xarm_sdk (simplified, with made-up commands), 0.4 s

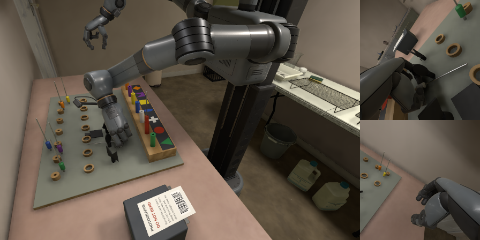R 559 -368 1026, 0 0 -100, 99 -11 0, 35, tips 17 21 124, 26 73 125, 6 72 125, -13 40 67. L 560 110 835, -26 6 -96, 7 -99 -8, 1, tips 17 -33 107, 25 -55 109, 6 -44 65, -13 -42 58. Base. Camera 621 606 1315, -40 -69 -60, -90 43 10
right.set_servo_cartesian([559.0, -367.5, 1026.2, -179.7, 0.0, 83.8])
right.set_gripper_position(307)
right.move_thumb(16.7, 21.4, 123.8)
right.move_index(25.9, 72.7, 124.6)
right.move_middle(5.6, 72.3, 125.1)
right.move_ring(-13.1, 40.0, 66.9)
left.set_servo_cartesian([560.0, 110.3, 835.4, -175.1, 14.6, 5.2])
left.set_gripper_position(6)
left.move_thumb(17.3, -32.6, 107.4)
left.move_index(24.7, -55.4, 109.0)
left.move_middle(5.6, -44.2, 65.1)
left.move_ring(-13.4, -41.6, 57.9)
base.move(0.0, 0.0, 0.0)

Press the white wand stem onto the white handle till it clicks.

right.set_servo_cartesian([558.7, -367.6, 1026.6, -179.8, 0.0, 83.8])
right.move_thumb(16.8, 21.4, 123.9)
right.move_index(25.6, 72.8, 124.6)
right.move_middle(5.6, 72.4, 125.1)
right.move_ring(-13.2, 40.0, 66.4)
left.set_servo_cartesian([559.4, 105.7, 851.9, -175.1, 14.7, -1.6])
left.set_gripper_position(0)
left.move_thumb(18.1, -35.4, 106.2)
left.move_index(24.8, -52.0, 107.6)
left.move_middle(5.6, -44.2, 65.0)
left.move_ring(-13.3, -41.7, 57.8)
